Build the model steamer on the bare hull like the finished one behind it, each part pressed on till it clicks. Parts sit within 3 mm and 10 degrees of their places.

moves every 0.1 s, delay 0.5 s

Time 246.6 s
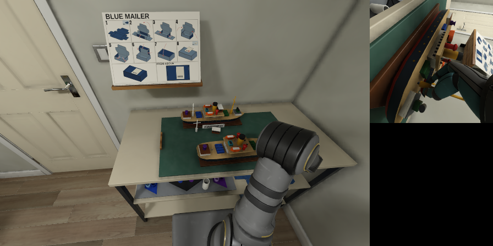C544 R596638355529559576407499536003t512527604i513548606m505538553e552558290 E495544

hold
hold
R500500500
hold
hold
hold
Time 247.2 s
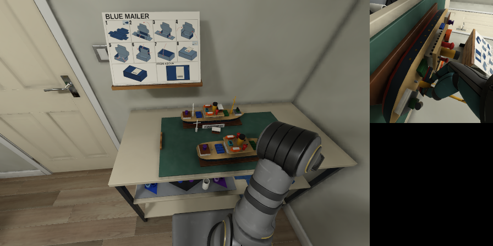C544 R596636355529559576407499536003t513527604i513548606m505538553e551558288 E495544

R499497500502506500500
R499496499504511501500
R498498499505514501500
R499503498505513501500
R499505499
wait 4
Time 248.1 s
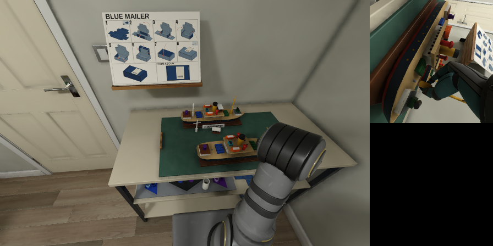C544 R596635355536556575411497546003t513527604i513548606m505538553e550556286 E495544

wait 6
R501501500500494500500
R502502500500489500500
R503504500500488500500
R502504500
R501505500
R500506500
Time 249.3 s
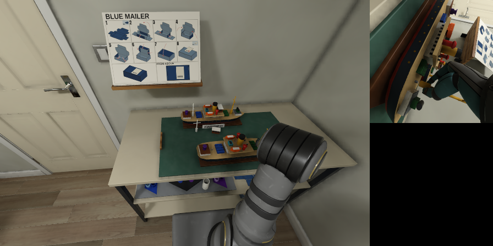C544 R596636355540554574414495550003t513527604i513548606m505538553e549555285 E495544

R500507500
R500507500
hold
hold
hold
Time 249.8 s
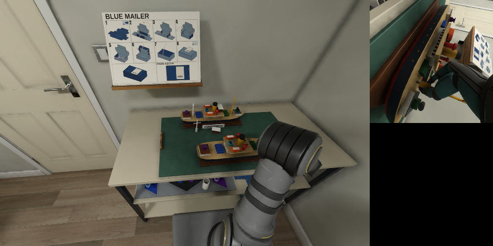C544 R596637355532554578409495540003t513527604i513548606m505538553e552558289 E495544

R500500502t504509498i502488495
R501497502
R501494502
R501492501t504511497i502490496
R500492500
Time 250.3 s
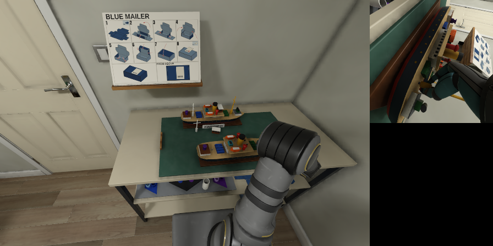C544 R596639355531554578408495540003t511527604i513548606m505538553e553559290 E495544

hold
hold
hold
hold
hold
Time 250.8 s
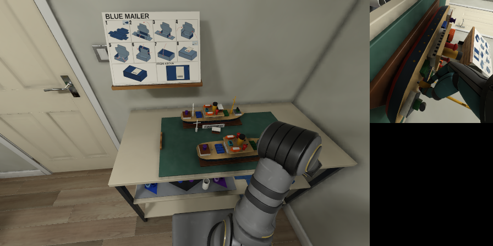C543 R591635362532554578409495540004t513526605i514546605m505538553e547555296 E495544

hold
R500500501
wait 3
R499501502499506496500
R497502502497511492500
R497503502497511492500
R497504501
R499505500
R500506500
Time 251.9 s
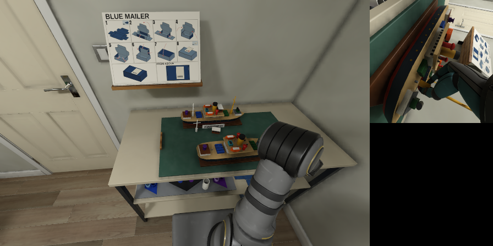C544 R596636355531554578409495540004t514526605i514547605m505538553e552557288 E495544

R500507500
R500507501
hold
hold
hold
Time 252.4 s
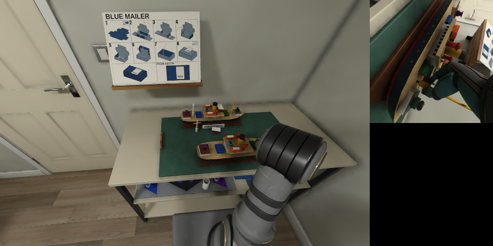C544 R596637355543553573413503549004t514526605i514547605m505538553e549555284 E495544

hold
R500500501
R501497501
R501494501
R501492501
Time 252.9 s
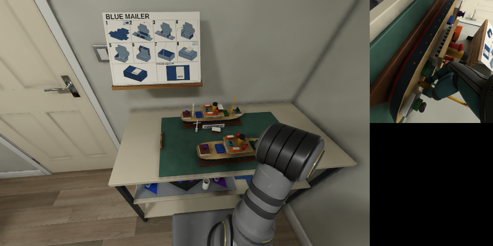C544 R596639355543553573413503549004t513526604i514546605m505538553e549556285 E495544

R500492501
hold
hold
hold
hold
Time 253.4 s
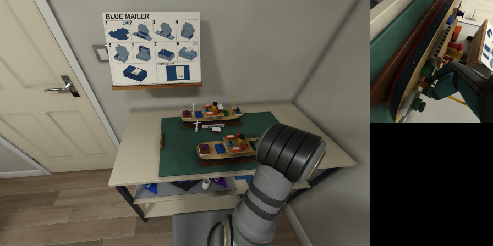C544 R596638355543553573413503550004t514526605i514546605m505538553e549555285 E495544

hold
Rt500512497i501491497
hold
hold
hold
hold
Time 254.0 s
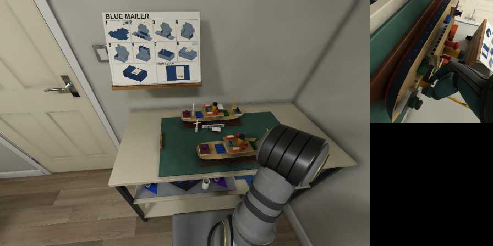C544 R596636355543554573413503549004t514526605i514546605m505538553e548554283 E495544

R501502500
R501505500501501501500
R501507500
R501507500
R500507500500500500500
R500506500
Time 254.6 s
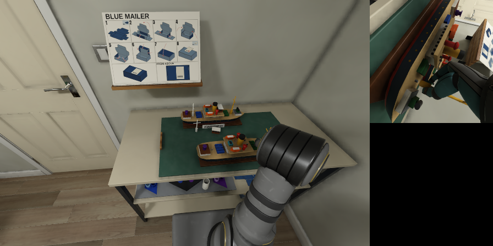C544 R596636355543554573413503549003t513527605i513548606m505538553e548554283 E495544

R500505501
hold
hold
hold
R501500500
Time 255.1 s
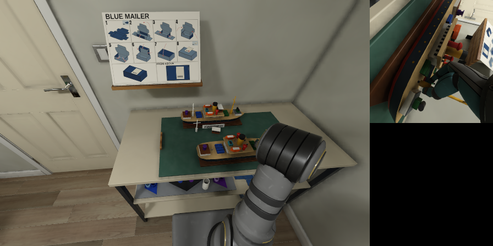C544 R596638355543553573414502550003t513527605i513548606m505538553e549555285 E495544

R501496500t504510497i502489496
R501493500
R501491501
hold
R500495501
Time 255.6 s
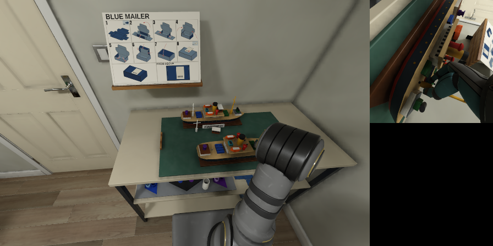C544 R596639355543553573413502550003t511527604i513548606m505538553e549556286 E495544

hold
hold
hold
hold
hold
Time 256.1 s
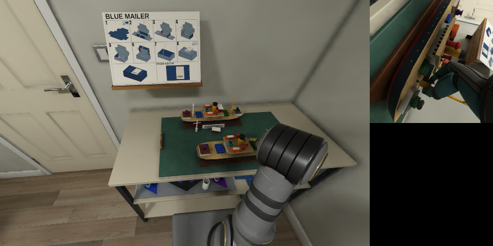C544 R596637355544553573414502550003t514527604i514548606m505538553e549555283 E495544

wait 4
R500501502497496501500
R500501503495491501500
R501502505492487501500
R501503504492487501500
R501503503493490501500
hold
hold
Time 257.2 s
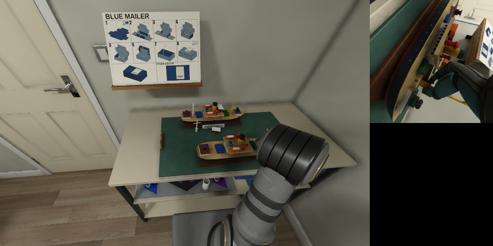C544 R596636355543554573413502550003t514527604i514548606m505538553e549555283 E495544

Rt500510497
hold
hold
hold
R501500501501500500500
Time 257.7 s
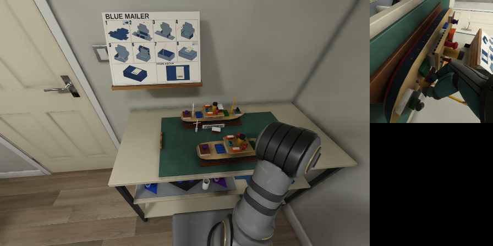C544 R596637356532561573407505536003t514527604i514548606m505538553e550557288 E495544

R501501502
R501503502
R501504501
R500506501
R500506500
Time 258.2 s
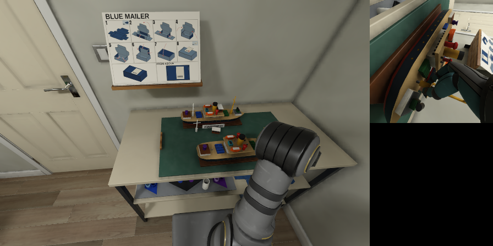C544 R596637356531561573407505536003t513527604i514548606m505538553e550557288 E495544

R500505500
hold
hold
hold
Rt501508498i501492497
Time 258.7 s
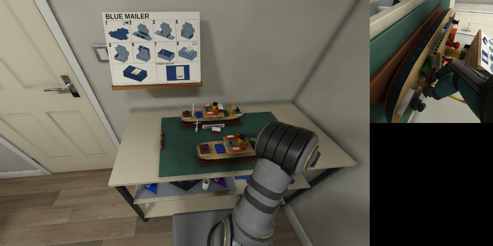C544 R596638357531561573407505536003t513527604i514548606m505538553e551558289 E495544

Rt500503499i500497499
Rt500499500i500501500
Rt500499500i500501500
Rt500498500i500502500
Rt500498500i500502500
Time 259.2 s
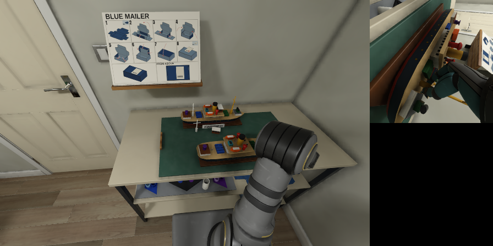C544 R596640357531561573407505536003t513527604i514548606m505538553e551558290 E495544

Rt500495500i499507500m500500501
Rt500492500i499510500m500500502
Rt500494500m500499506
Rt500494500m500499504
Rm500499505
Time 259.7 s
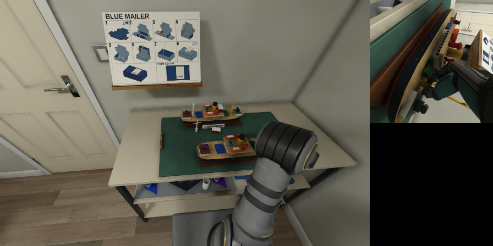C544 R596640357531561573407505536006t513525605i513550606m505538553e551558290 E495544

Rt500494501m500500505
Rt500494501
Rt500493501m500500502
Rt500493501m500500501
Rt500492501
